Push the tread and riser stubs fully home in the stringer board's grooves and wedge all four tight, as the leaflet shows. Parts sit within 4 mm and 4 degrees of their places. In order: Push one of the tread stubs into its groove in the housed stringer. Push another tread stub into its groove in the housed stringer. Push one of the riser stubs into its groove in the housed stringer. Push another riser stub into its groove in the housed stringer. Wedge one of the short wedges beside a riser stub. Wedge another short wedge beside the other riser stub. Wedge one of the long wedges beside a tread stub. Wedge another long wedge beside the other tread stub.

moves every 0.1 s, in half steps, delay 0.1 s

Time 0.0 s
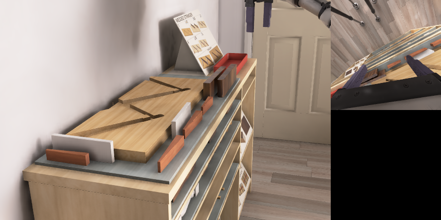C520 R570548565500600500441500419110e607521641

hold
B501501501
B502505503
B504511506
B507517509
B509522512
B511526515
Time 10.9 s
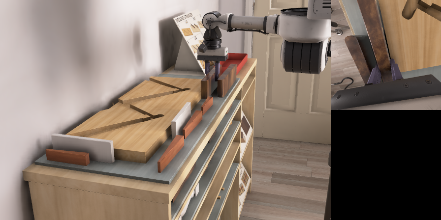C520 R544605642500600500406500533026e620551594

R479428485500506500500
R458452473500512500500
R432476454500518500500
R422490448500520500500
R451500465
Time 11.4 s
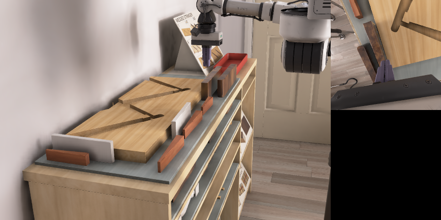C520 R533591635500600501409499542000e613544596

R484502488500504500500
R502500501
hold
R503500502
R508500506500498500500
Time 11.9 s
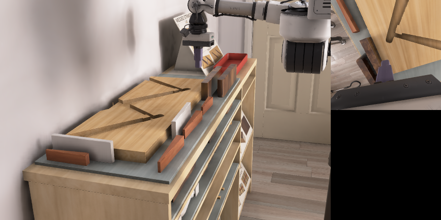C520 R529591632500600501411500545000e611544596

R523502516500494500534
R542502527500488500500
R554512535500486500500
R558526539500486500500
R549534532500488500500
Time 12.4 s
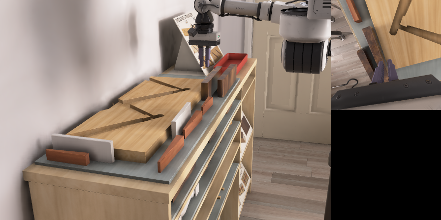C520 R538593638500600501407499538026e618546594

R531530519500492500500
R514520508498496499500
R505508503500498500500
hold
hold
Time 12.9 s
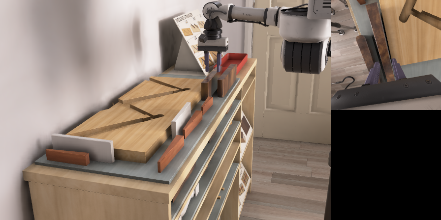C520 R544598642500600500405500533034e620548594

hold
R498516499
R498532499
R500540500
R501540498
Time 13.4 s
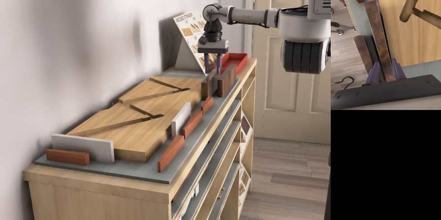C520 R544602642500600501405499533034e621551594

R501532498
R500522500
R500514500
R500508500498500499466
hold
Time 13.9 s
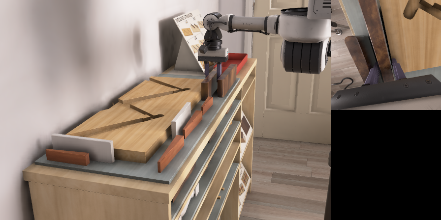C520 R544609642500600501405500533034e621554594

R500500500500500500500
R500500500
hold
hold
R500498500
R500484500
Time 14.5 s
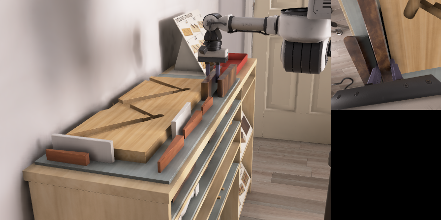C520 R544609642500600500405500533025e621554594

R500466500
R500438500
R495420497
R478426487500506500500
R458448473500512500500
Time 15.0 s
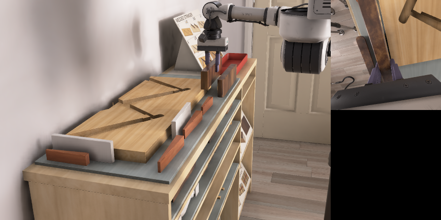C520 R542594640500600500406500534025e619546594

R432474454500518500500
R411490440500524500500
R397498430500526500500
R395498426500528500500
R395498426500528500500
